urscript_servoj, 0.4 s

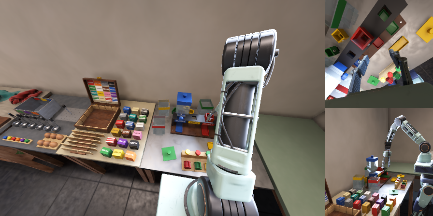R joints -3 40 -30 107 37 44 -20, 488 -146 204, 4 9 -99, -50 -86 -10, 74. Torso joints 436. Base. Camera -3 146 831, 67 10 -73, 15 -99 0
servoj([-0.0452, 0.7033, -0.5276, 1.8592, 0.6505, 0.7614, -0.3457])
rq_move(119)
set_torso([0.436])
set_base([0.000, 0.000, 0.0000])

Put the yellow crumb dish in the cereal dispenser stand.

servoj([-0.0714, 0.8163, -0.5780, 2.0429, 0.9410, 0.5695, 0.0359])
set_base([0.000, 0.000, 0.0001])
